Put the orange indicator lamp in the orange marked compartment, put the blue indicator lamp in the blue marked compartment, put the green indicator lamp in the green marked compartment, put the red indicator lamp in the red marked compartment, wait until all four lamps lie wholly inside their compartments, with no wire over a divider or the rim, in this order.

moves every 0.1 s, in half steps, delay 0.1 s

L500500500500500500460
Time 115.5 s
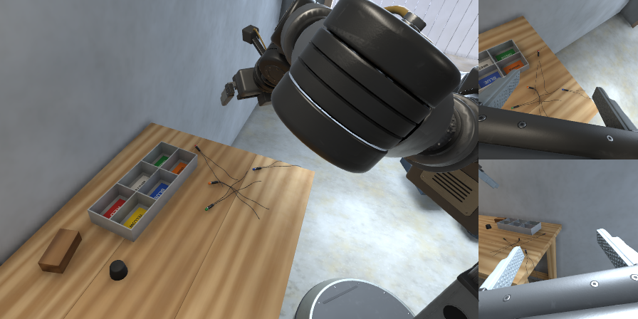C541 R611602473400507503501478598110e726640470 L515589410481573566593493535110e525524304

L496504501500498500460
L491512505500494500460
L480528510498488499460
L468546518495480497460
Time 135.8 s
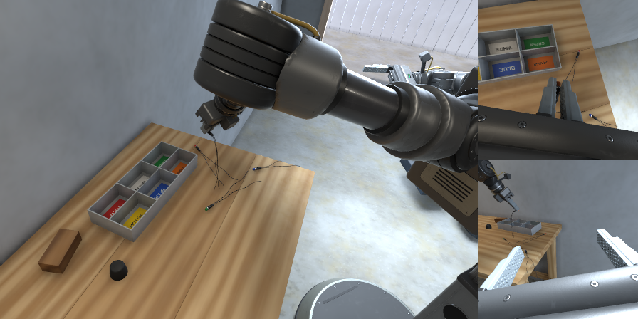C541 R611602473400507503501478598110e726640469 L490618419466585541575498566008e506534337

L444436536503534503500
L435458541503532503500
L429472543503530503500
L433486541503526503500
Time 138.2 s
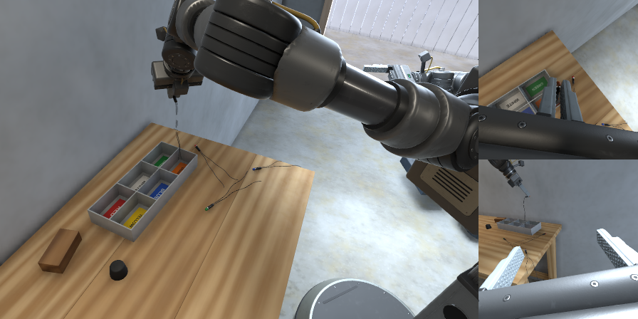C541 R611602473400507503501478598110e726640469 L468605433480582553594500535008e506532340

hold
hold
hold
hold
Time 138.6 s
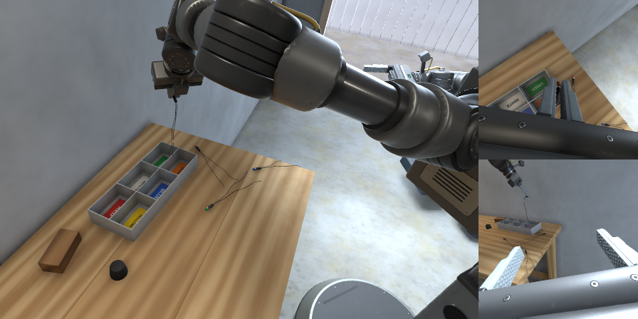C541 R611602473400507503501478598110e726640469 L468605433480582553594500535008e506532340

hold
hold
hold
hold
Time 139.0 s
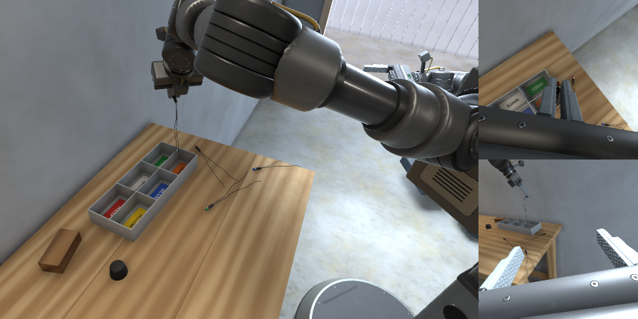C541 R611602473400507503501478598110e726640469 L468605433480582553594500535008e506532340

hold
hold
hold
hold
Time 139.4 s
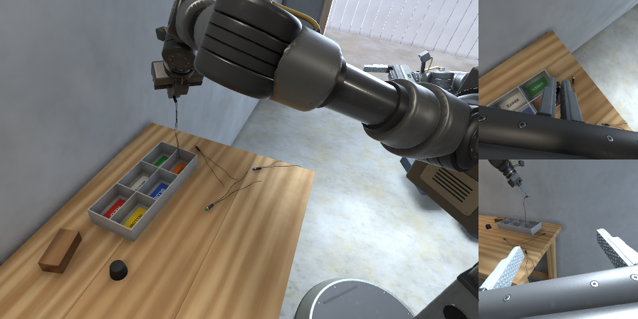C541 R611602473400507503501478598110e726640469 L468605433480582553594500535008e506532340

hold
hold
hold
hold
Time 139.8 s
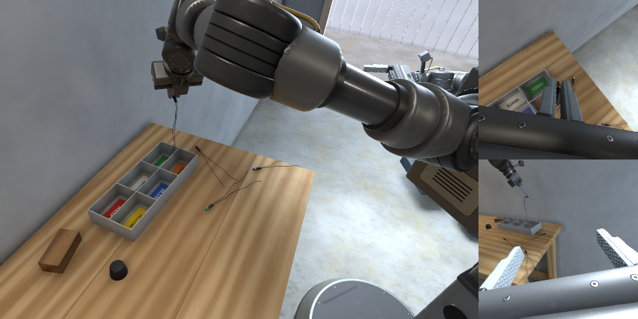C541 R611602473400507503501478598110e726640469 L468605433480582553594500535008e506532340

hold
hold
hold
hold
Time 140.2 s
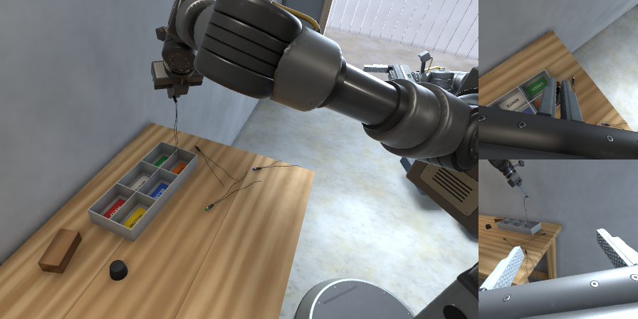C541 R611602473400507503501478598110e726640469 L468605433480582553594500535008e506532340

hold
hold
hold
hold
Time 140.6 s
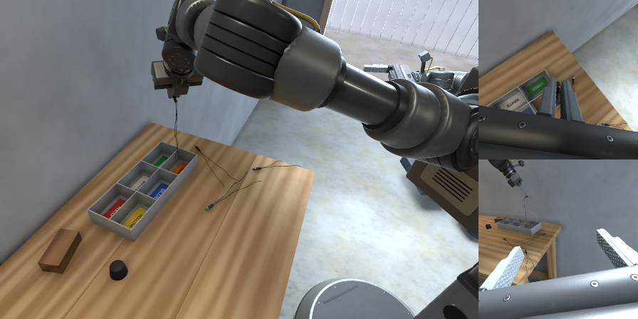C541 R611602473400507503501478598110e726640469 L468605433480582553594500535008e506532340

hold
hold
hold
hold
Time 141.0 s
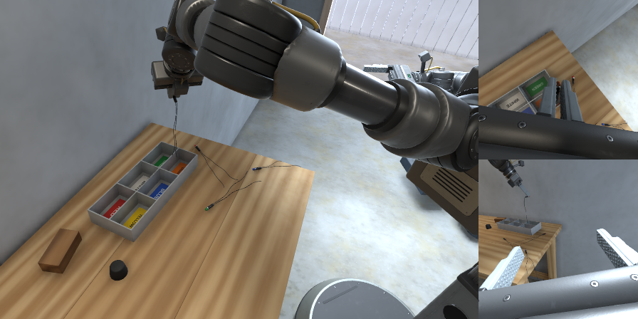C541 R611602473400507503501478598110e726640469 L468605433480582553594500535008e506532340

hold
hold
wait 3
L502500501
L504500501
